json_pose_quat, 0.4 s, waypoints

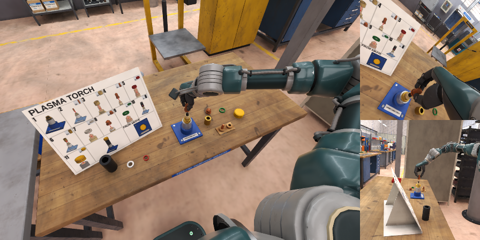R 504 -233 189, 0 0 -100, 100 0 0, 11, tips 15 33 124, 24 58 125, 7 58 125, -10 41 58, -22 40 54. Base. Head -24 53. Camera 121 -35 659, 55 -24 -80, -40 -92 0
{"arm": {"position": [0.504, -0.233, 0.189], "rotation": [0.001, 0.707, 0.707, 0.001], "gripper": 0.011, "thumb": [0.015, 0.033, 0.124], "index": [0.024, 0.058, 0.125], "middle": [0.007, 0.058, 0.125], "ring": [-0.010, 0.041, 0.058], "little": [-0.022, 0.040, 0.054]}, "base": [0.000, 0.000, 0.000], "head": [-0.413, 0.918]}

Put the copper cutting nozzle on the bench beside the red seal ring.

{"arm": {"position": [0.489, -0.170, 0.188], "rotation": [0.001, 0.707, 0.708, 0.000], "gripper": 0.000, "thumb": [0.015, 0.039, 0.123], "index": [0.023, 0.056, 0.124], "middle": [0.006, 0.055, 0.125], "ring": [-0.010, 0.042, 0.058], "little": [-0.021, 0.040, 0.054]}}
